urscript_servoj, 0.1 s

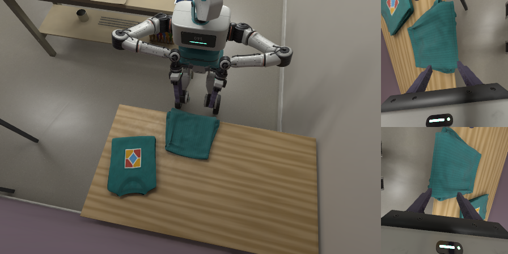R joints 111 34 -104 131 71 -73 11, 428 -71 154, 49 14 -86, 87 -2 49, 80. L joints 112 49 -106 135 72 -70 -3, 431 133 154, 48 -15 -87, -88 1 -48, 80. Torso joints 322. Base. Camera 1127 121 1384, -38 -7 -92, -17 99 0
servoj([1.9451, 0.5990, -1.8215, 2.2906, 1.2395, -1.2688, 0.1833]) # right
rq_move(96) # right
servoj([1.9475, 0.8600, -1.8437, 2.3587, 1.2519, -1.2250, -0.0439]) # left
rq_move(95) # left
set_torso([0.322])
set_base([0.000, 0.000, 0.0000])

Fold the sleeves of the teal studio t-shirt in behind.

servoj([1.9055, 0.5939, -1.8541, 2.3221, 1.1445, -1.2631, 0.2333]) # right
servoj([1.9004, 0.8756, -1.8738, 2.3946, 1.1464, -1.2048, -0.0061]) # left
